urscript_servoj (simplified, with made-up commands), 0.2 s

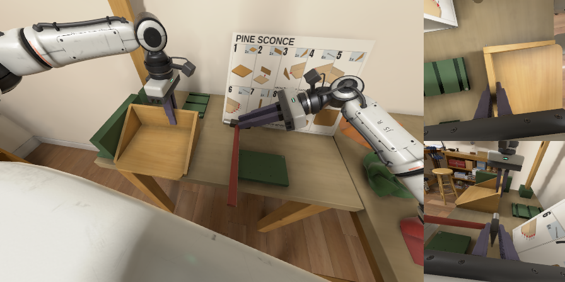R joints 62 24 -56 77 -67 73 -63, 494 46 82, -19 85 -49, 97 22 0, 21. L joints 99 57 -95 105 95 -92 -33, 450 284 56, 0 1 -100, -99 -17 0, 10. Torso joints 292. Base. Head 20 52. Camera 141 25 414, 58 21 -79, 34 -94 0
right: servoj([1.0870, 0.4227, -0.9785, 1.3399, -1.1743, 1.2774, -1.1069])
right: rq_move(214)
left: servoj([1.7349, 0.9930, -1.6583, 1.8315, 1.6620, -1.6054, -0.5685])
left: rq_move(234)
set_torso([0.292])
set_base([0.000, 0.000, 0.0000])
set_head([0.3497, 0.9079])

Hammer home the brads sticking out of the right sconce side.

right: servoj([1.0376, 0.3953, -1.0119, 1.3786, -1.2148, 1.2083, -1.0886])
right: rq_move(255)
left: servoj([1.7341, 1.0023, -1.6562, 1.8399, 1.6590, -1.5977, -0.5726])
left: rq_move(255)
set_head([0.3478, 0.9075])
